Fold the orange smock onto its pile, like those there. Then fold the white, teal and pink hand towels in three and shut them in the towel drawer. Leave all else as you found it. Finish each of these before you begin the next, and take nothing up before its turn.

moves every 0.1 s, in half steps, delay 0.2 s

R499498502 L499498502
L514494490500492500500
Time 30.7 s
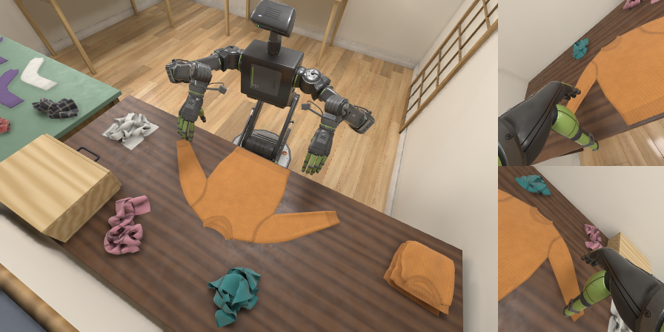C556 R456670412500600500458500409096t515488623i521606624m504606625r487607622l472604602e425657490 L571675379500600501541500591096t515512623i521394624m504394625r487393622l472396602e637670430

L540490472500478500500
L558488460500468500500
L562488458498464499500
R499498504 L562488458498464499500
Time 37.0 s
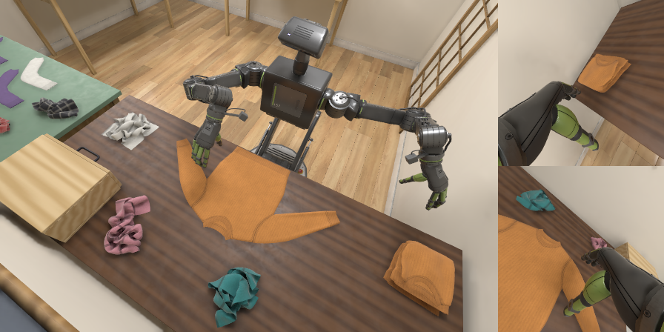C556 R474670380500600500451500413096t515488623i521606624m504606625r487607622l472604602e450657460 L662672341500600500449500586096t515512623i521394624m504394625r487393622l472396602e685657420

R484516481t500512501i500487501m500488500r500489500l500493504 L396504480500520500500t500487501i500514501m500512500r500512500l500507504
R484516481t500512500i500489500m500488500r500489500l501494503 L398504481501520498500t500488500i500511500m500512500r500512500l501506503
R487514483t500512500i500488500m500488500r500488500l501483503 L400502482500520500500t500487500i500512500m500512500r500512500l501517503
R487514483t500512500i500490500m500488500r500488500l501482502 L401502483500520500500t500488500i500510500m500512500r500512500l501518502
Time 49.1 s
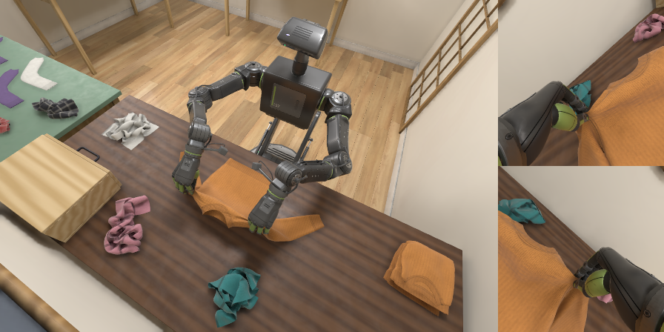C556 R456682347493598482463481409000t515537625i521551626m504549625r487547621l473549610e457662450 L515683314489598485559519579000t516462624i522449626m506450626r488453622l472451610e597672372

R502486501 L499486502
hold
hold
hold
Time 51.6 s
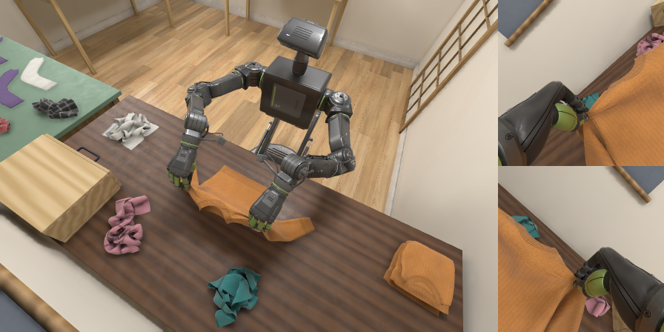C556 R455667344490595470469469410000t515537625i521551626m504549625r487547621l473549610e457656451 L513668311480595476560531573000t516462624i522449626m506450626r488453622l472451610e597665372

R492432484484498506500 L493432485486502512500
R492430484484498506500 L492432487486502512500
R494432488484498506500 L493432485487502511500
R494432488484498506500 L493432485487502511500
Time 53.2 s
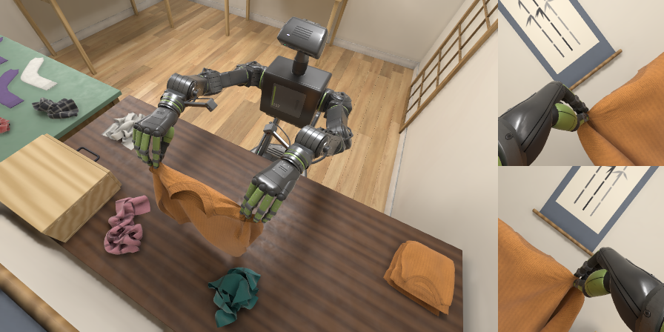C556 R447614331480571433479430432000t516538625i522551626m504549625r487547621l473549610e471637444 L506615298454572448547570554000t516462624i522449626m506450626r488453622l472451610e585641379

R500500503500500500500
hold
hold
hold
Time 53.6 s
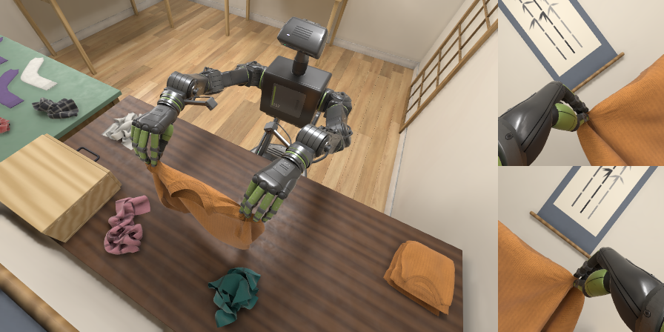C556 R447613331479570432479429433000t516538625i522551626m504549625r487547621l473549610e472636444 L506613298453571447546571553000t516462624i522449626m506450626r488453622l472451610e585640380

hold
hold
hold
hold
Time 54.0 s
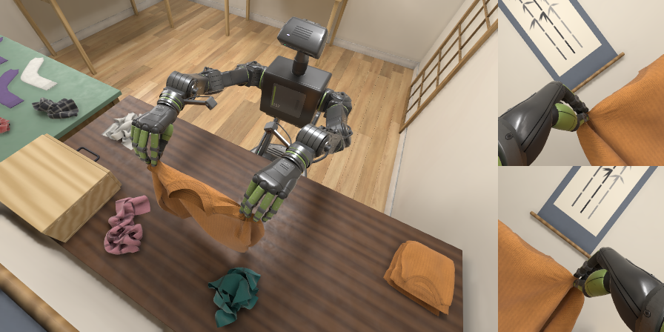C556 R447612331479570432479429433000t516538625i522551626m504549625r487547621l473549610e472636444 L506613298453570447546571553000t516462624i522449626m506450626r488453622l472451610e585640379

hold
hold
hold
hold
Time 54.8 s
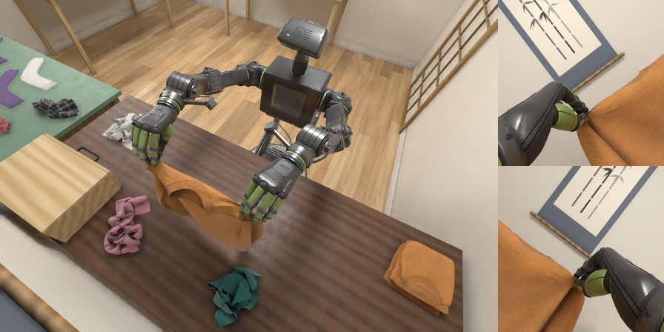C556 R447612331479570432479429433000t516538625i522551626m504549625r487547621l473549610e471636444 L506613298453571447546571553000t516462624i522449626m506450626r488453622l472451610e585640379

hold
hold
hold
hold
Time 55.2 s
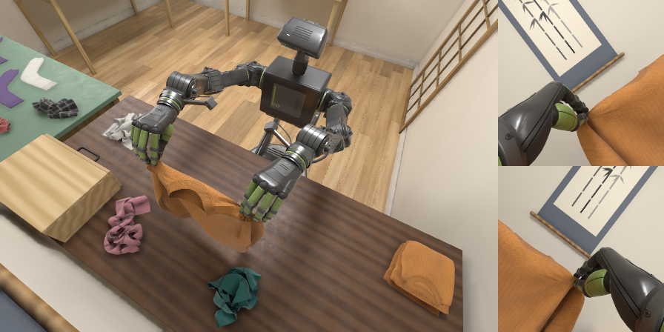C556 R447612331479570432479429433000t516538625i522551626m504549625r487547621l473549610e472636444 L506613298453571447546571553000t516462624i522449626m506450626r488453622l472451610e585640379

hold
hold
hold
hold
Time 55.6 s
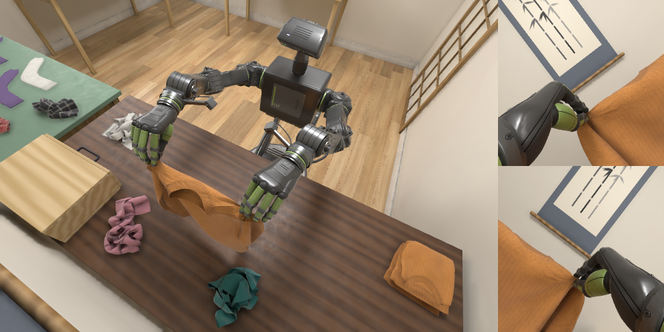C556 R447612331479570432479429433000t516538625i522551626m504549625r487547621l473549610e472636444 L506613298453571447546571553000t516462624i522449626m506450626r488453622l472451610e585640379

hold
hold
hold
hold
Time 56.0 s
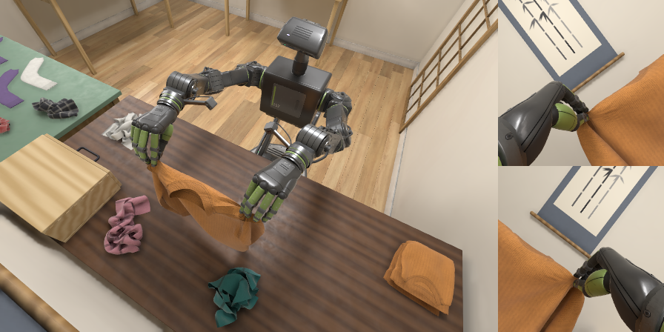C556 R447612331479570432479429433000t516538625i522551626m504549625r487547621l473549610e472636444 L506613298453571447546571553000t516462624i522449626m506450626r488453622l472451610e585640379

hold
hold
hold
hold
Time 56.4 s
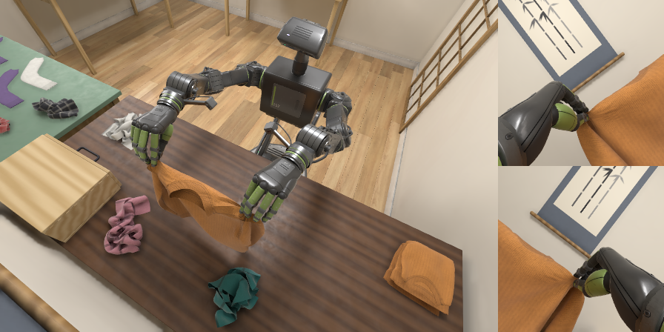C556 R447612331479570432479429433000t516538625i522551626m504549625r487547621l473549610e472636444 L506613298453571447546571553000t516462624i522449626m506450626r488453622l472451610e585640379

hold
hold
hold
hold
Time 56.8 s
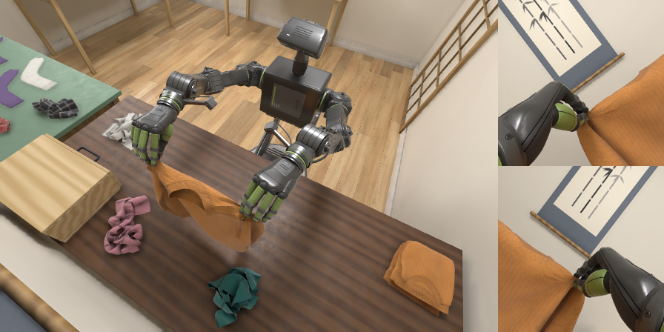C556 R447612331479570432479429433000t516538625i522551626m504549625r487547621l473549610e472636444 L506613298453571447546571553000t516462624i522449626m506450626r488453622l472451610e585640379

hold
hold
hold
hold
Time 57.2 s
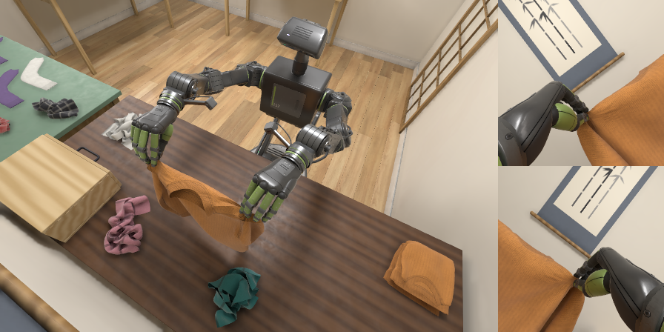C556 R447612331479570432479429433000t516538625i522551626m504549625r487547621l473549610e472636444 L506613298453571447546571553000t516462624i522449626m506450626r488453622l472451610e585640379

hold
hold
hold
hold
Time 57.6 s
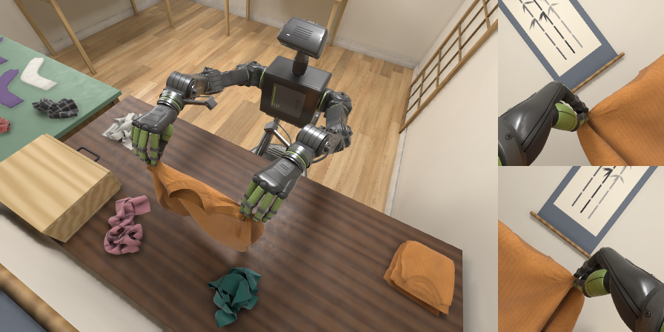C556 R447612331479570432479429433000t516538625i522551626m504549625r487547621l473549610e472636444 L506613298453571447546571553000t516462624i522449626m506450626r488453622l472451610e585640379

hold
hold
hold
hold
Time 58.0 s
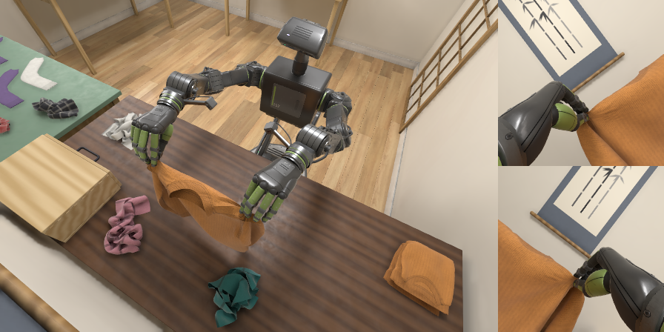C556 R447612331479570432479429433000t516538625i522551626m504549625r487547621l473549610e472636444 L506613298453571447546571553000t516462624i522449626m506450626r488453622l472451610e585640379

hold
hold
hold
hold
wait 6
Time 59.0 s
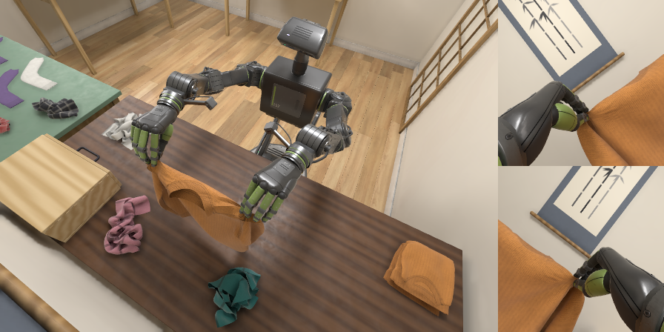C556 R447612331479570432479429433000t516538625i522551626m504549625r487547621l473549610e472636444 L506613298453571447546571553000t516462624i522449626m506450626r488453622l472451610e585640379

hold
R503518507504502498500 L502518504502498497500
R501540508510502497500 L504538505507498493500
R500548507511502495500 L505550503509496491500
R500548507511504495500 L504546505507496493500e513520489
R505546511510504497500 L506546509507496493500
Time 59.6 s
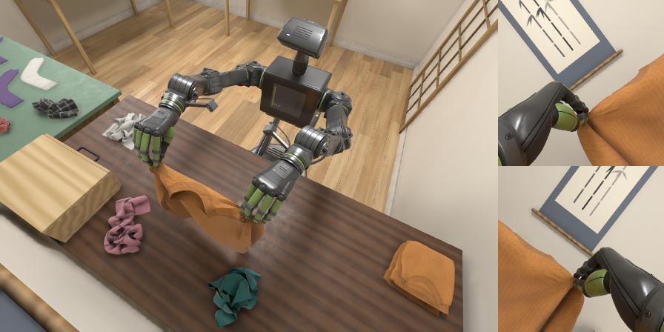C556 R447618332479574436478432430000t516538625i522551626m504549625r487547621l473549610e468639445 L506619298456574449548568556000t516462624i522449626m506450626r488453622l472451610e586644378

R507544515510502497500 L509542511507498493500
R510538520510502497500 L512542518509498491500
R513538527510502497500 L516538526507498493500
R518536530510502497500 L517536532508498496500
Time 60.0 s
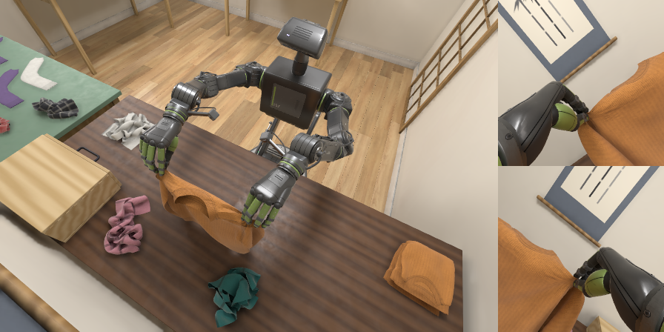C556 R448629334480579442474438426000t516538625i522551626m504549625r487547621l473549610e464644447 L508630300461579452550562561000t516462624i522449626m506450626r488453622l472451610e590650375

R518534533510502497500 L518534533509498494500
R520534534510502497500 L520534534507498493500
R519534536508502496500e478524516 L520534534507498493500
R519534536508502496500e482524512 L520536534507498493500
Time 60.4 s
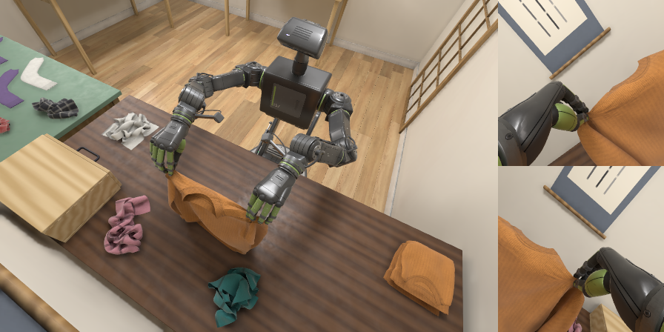C556 R451636339480582447472443423000t516538625i522551626m504549625r487547621l473549610e459647451 L511637306465583456551556565000t516462624i522449626m506450626r488453622l472451610e595655373

R519536536510502497500 L519534536509498494500
R522536538511502495500 L521538540509498494500
R524538542511504495500 L524538542509496494500
R526540543512504497500 L526540543510496493500
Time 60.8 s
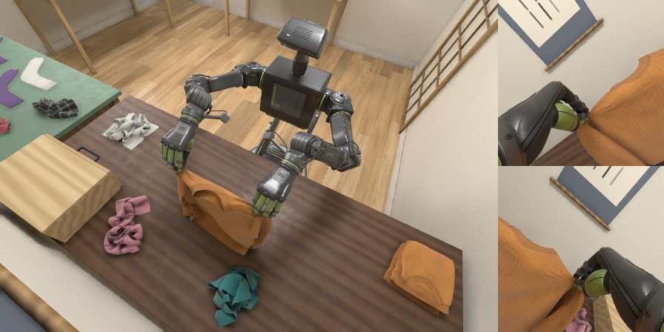C556 R456646347482586453469450419000t516538625i522551626m504549625r487547621l473549610e453653456 L515646314470587460552550569000t516462624i522449626m506450626r488453622l472451610e602662371

R526542546512502497500 L525540545510498493500
R526540546512502494500 L525540545510498493500
R525540545512504494500 L525542545510496493500
R525542545511504495500 L525542545510496493500e527514500
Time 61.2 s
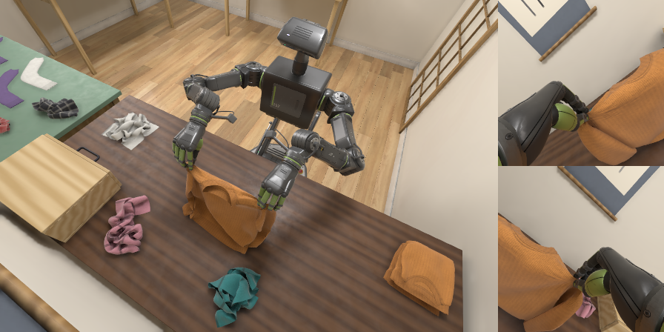C556 R460654356483590460466456417000t516538625i522551626m504549625r487547621l473549610e450655459 L520654322475590465553543573000t516462624i522449626m506450626r488453622l472451610e606666371

R525540545511504495500 L523540543510496493500e524512500
R524538542511504495500 L524538542510496493500
R524538539511504495500 L521538540507496493500
R520538537511504495500 L520536537507496493500
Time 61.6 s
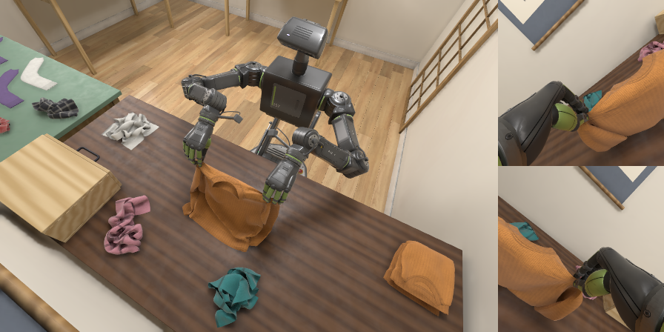C556 R466664366486594468461465415000t516538625i522551626m504549625r487547621l473549610e447659464 L526665333481594472552534578000t516462624i522449626m506450626r488453622l472451610e613671371

R520538537510504497500 L520538537509496494500
R520536537508504496500 L522538535508496496500
R520536537508504496500 L522536535508496496500
R520536537511504495500 L520536537509496494500
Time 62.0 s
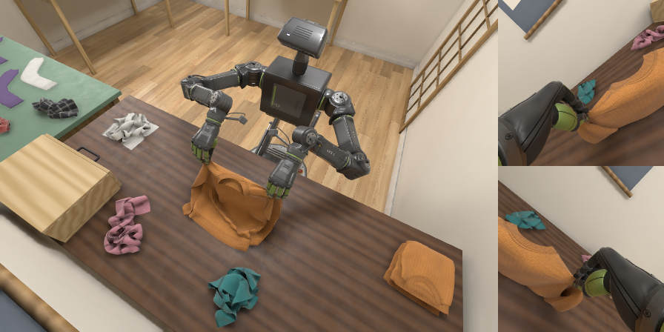C556 R471673374488596475457472414000t516538625i522551626m504549625r487547621l473549610e445662467 L530674341485596477551527581000t516462624i522449626m507450626r488453622l472451610e616675371

R520536537511504495500 L519536536509496494500
R520536537508506496500 L519538536509496494500
R519538536508504496500 L520538537509496494500
R519538536508502496500 L520536537506496495500
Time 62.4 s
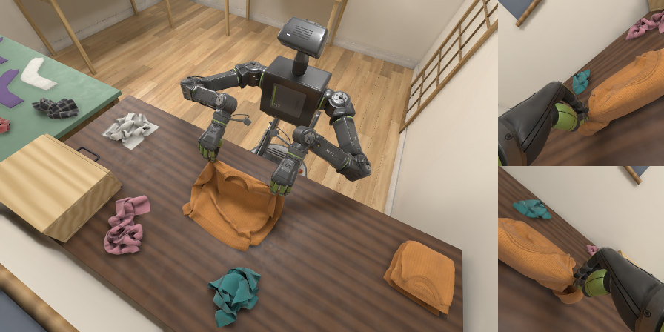C556 R475681382491598482454479414000t516538625i522551626m504548624r487547621l473549610e444664469 L535682349489598482549521584000t516462624i522449626m507450626r488453622l472451610e619679372

R520536537508502496500 L519538536506498495500
R520536537508500496500 L519538536508500496500
R519538536508500496500 L522538535508500496500
R519538536508500496500 L522538535508500496500
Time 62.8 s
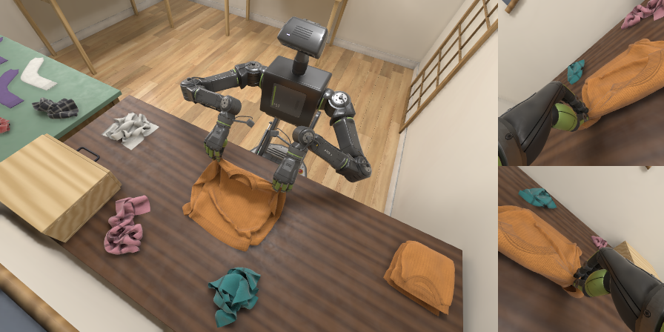C556 R479689389493599486451485414000t516538624i522551626m504548624r487547621l473549610e444667471 L538690356493599486548515586000t516462624i522449626m507450626r488453622l472451610e621682373

R522538535508500496500 L520538534508500496500
R520536534508500496500 L520538534508500496500
R519538536508500496500 L519538536506500495500e518510506
R520538537507500497500 L520536537506500495500e518508506
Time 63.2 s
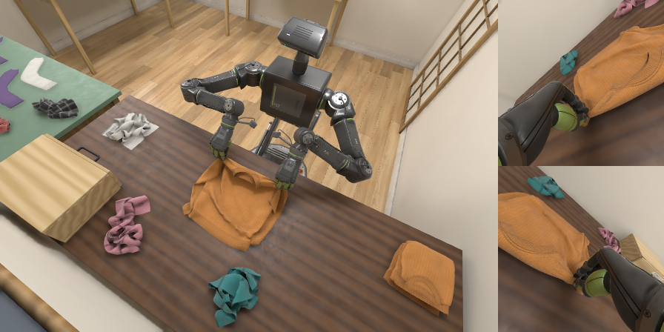C556 R483698397496600492451491413000t516538624i522551626m504548624r487547621l473549610e443671473 L543699363496600492548509587000t516462624i522449626m507450626r488453622l472451610e625687375

R520536537507500497500 L520536537507500497500e517516510
R520536537507500497500 L520538537507500497500
R519534536505500496500 L520534534505500496500
R513520524504500498500 L514520522
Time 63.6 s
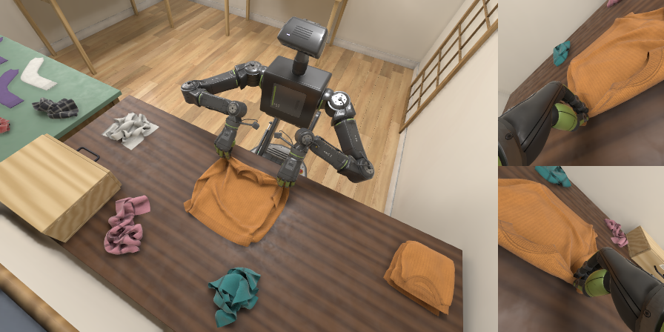C556 R488707405499600498451497413000t516538624i522552626m504548624r487547621l473549610e442675476 L548708372499600498549503587000t516462624i522449626m507450626r488453622l472451610e630691377

L504506508501500498500
hold
R500498500
L502496501
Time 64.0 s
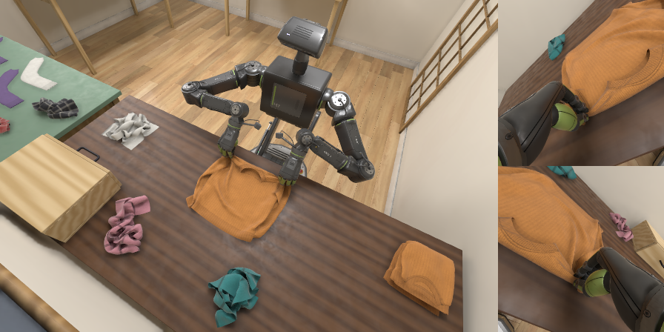C556 R490711409500600500451500413000t516538624i522552626m504548624r487547621l473549610e442677477 L550712376500600499549500587000t516462624i522449626m507450626r488453622l472451610e631692378

hold
hold
R500498500
hold
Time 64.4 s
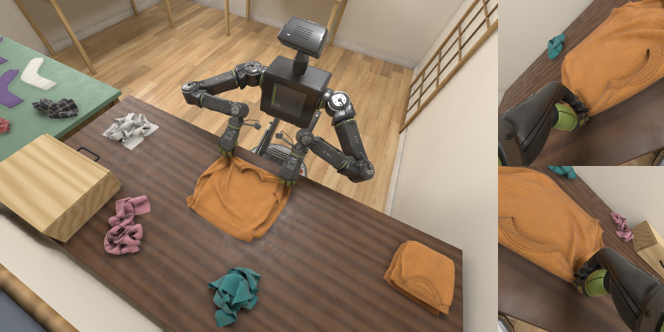C556 R490711409500600500451500413000t516538624i522552626m504548624r487547621l473549610e442676477 L550712376500600500549500587000t516462624i522449626m507450626r488453622l472451610e631692378

hold
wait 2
R502500504t505538479i497478489m501493496r500502501l499502500 L502500504t505463479i497522489m498511493r500497500l500498500
R503500507t502518491i499494496m500506499r499512501l498510501 L505502506t502482492i499505497m498498498r500492500l499493501
R503502510t500493499i499513500m500520502r499521501l498523501 L507502507t500507499i499485501m497484500r499476502l499481501
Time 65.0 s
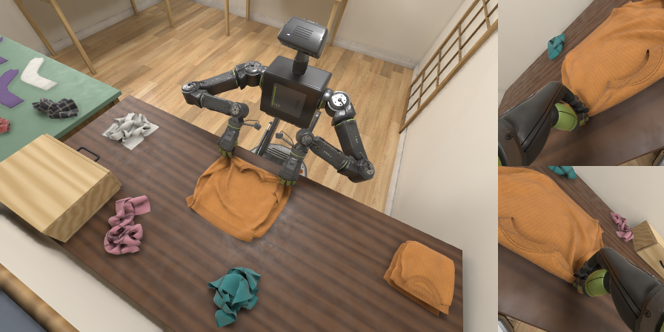C556 R490712409500600500451500413000t516538624i522552626m504548624r487547621l473549610e442676477 L550712376500600500549500587000t516462624i522449626m507450626r488453622l472451610e631692378

R503502510498498499500t499482500i499519499m500523501r499522500l501520500 L507502507502502501500t499517500i499479499m496478501r499474501l500479500
R501502508t500477502i499519499m501520501r501515499l501514499 L505502506t500522501i499479499m497480500r500482500l501485499
R501500508t499484501m501509499r501508499l502506499 L505502506t499515501i500488499m499490499r501493498
Rt500495500i500504500m500502500l500504499 Lt500505500i500497500m500497499l501495499
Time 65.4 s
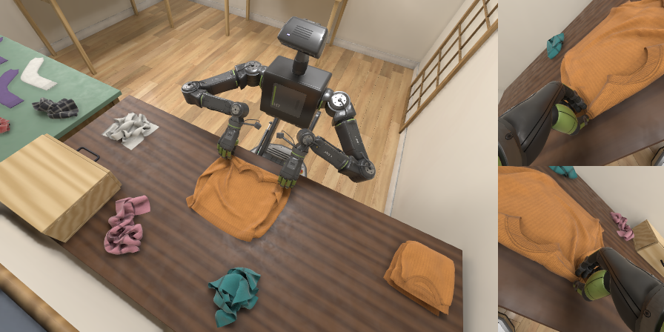C556 R491712411500600499452500413029t515526624i521568625m504570625r487570622l472571610e442677478 L551713377500600501549500587029t515474624i521431625m504430626r487428623l472430610e632693379

Lm501500500r500500499
R502498501 L500498503
hold
hold
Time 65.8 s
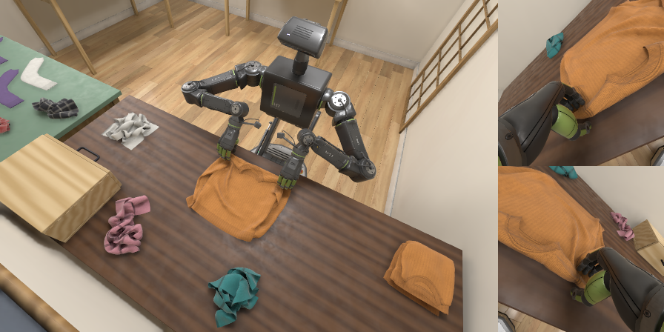C556 R491713411500600499452500412037t515521624i521573625m504573625r487573622l472575609e442677479 L551714377500600501549500587037t515479624i521427625m504427625r487427622l472426609e633693379

hold
R502486501 L502486501
R502472501502502501500 L502472501
R499464502 L501464498497498500500e491474489
R496462502 L502462497e502454484
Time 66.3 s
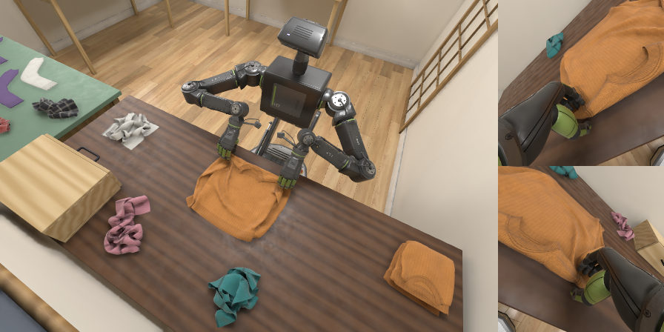C556 R491711411500600499451500413037t515521624i521572625m504572625r487573622l472575609e442676478 L551712377500600500549500587037t515479624i521428625m504427625r487427621l473425609e632692378

R489456502 L509454491e510444485
R482452502 L512448487e514448490
R477446501 L513444482e515450493
R474444501 L515442479e520444497
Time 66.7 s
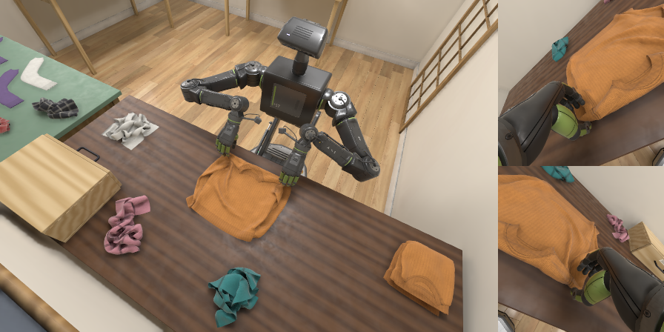C556 R490704411500600500451500413037t515521624i521572625m504572625r487573622l472575609e441672477 L552705376500600499548501587037t515479624i521428625m504427625r487427621l473425609e633684376

R473444503e496480512 L516440477e518452498
R476448503 L515442479
R484470501 L510466490
R494486501 L504488498
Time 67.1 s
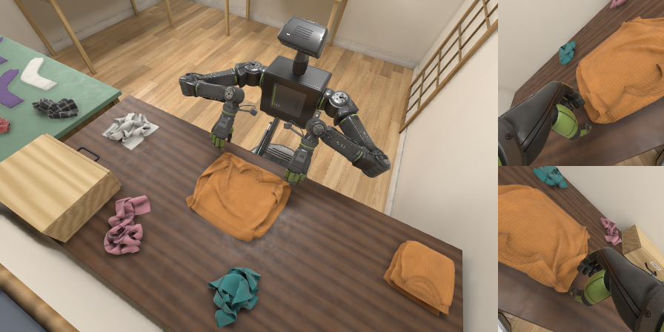C556 R484691411500600500451500413037t515521624i521572625m504572625r487573622l472575609e440666481 L556691371500600499549501587037t515479624i521428625m504427625r487427621l473425609e637671375

hold
hold
hold
hold
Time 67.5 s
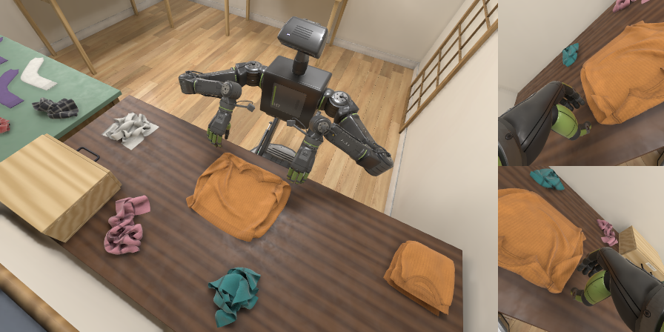C556 R482688411500600500451500413037t515521624i521572625m504572625r487573622l472575609e440666481 L556688370500600500549501587037t515479624i521428625m504427625r487427621l473425609e637671375

R516506494503498500500t500489500i500512500m500512500r500512500l500512500 L483504496500514500500
R530512485507496497500 L464510489500526500500
R535512478507494497500t500490500 L457514484500530500500
R535512478507494497500 L456514483500530500500
R536512481507496497500e513482468 L456514486500532500500e488508496
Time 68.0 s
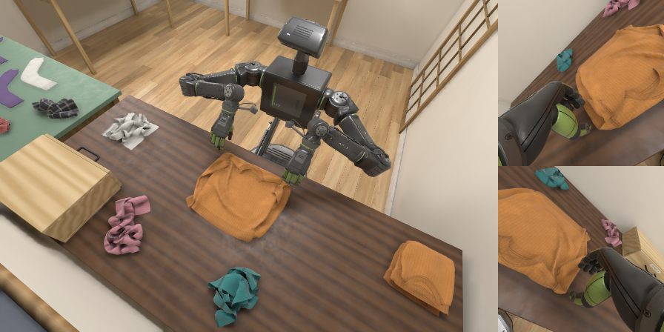C556 R486690409501600503453503412056t515512624i521583625m504583626r487583622l472585609e441666477 L551690368500600500559500581037t515479624i521428625m504427625r487427621l473425609e635672375

R536512481505496496500e514480470 L457514489499532502500e482510497
R536512481505494496500 L458512487499530502500
R536512481508494496500 L456512486500530500500
R534512480508496496500 L456512486500530500500
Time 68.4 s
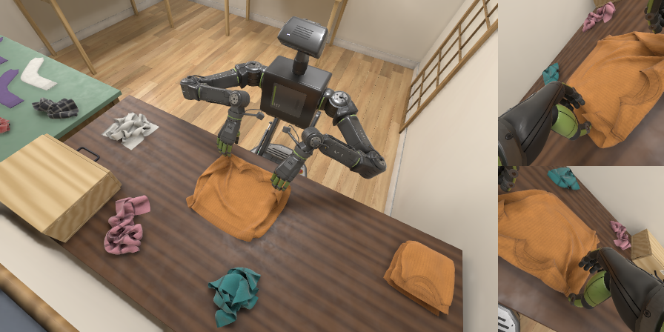C556 R494693404503600508456509410060t515509624i521584625m504584625r487585622l472587609e444664469 L542693364500600500576500565037t515479624i521428625m504427625r487427621l473425609e631674374

R534512480507496497500 L456514486499530502500
R536512481505494496500 L458514487499530502500
R534512483505494496500 L458512487499530502500
R533514482507496497500 L456512486500532500500
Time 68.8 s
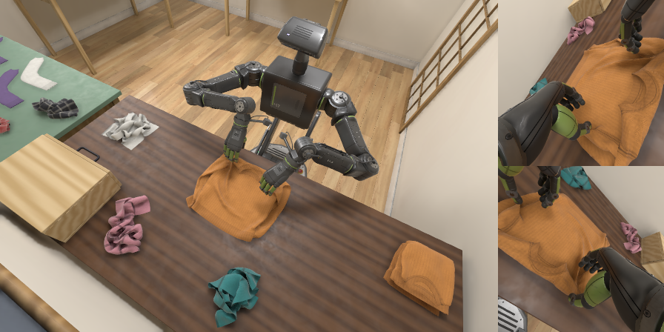C556 R501696400505599514460515410060t515509624i521584625m504584625r487585622l472587609e449664461 L532697361500600500589500546037t515479624i521428625m504427625r487427621l473425609e625677373

R536514481507496497500 L454512485500532500500
R537512480505494496500 L456512486499530502500
R536512481505494496500 L458512487499530502500
R533512482507494497500 L459514488498530499500
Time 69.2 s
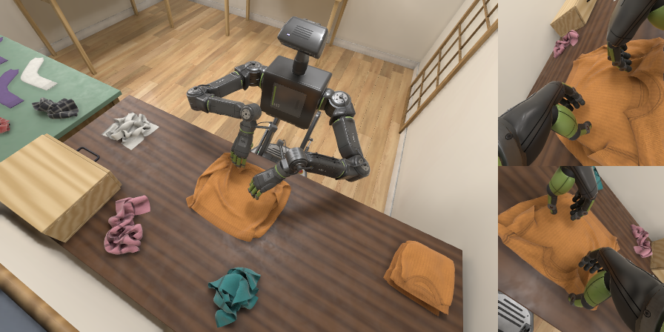C556 R509699396507598520464521409060t515509624i521584625m504584625r487585622l472587609e454665454 L522700357500600500597500524037t515479624i521428625m504427625r487427621l473425609e617678372

R528514485507496497500 L464516489497528500500
R520518490 L474522491499518502500
R513522495 L485528497
R510526497 L491530499
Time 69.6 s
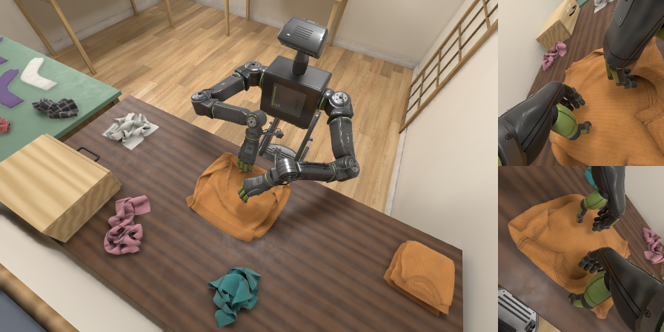C556 R516703392508597525468526409060t515509624i521584625m504584625r487585622l472587609e460667447 L514705354500600500600500502037t515479624i521428625m504427625r487427621l473425609e606680372

R506528499 L493532500500500500500
R503528500 L494534501
R503524500 L496530502
R503514502 L497516500
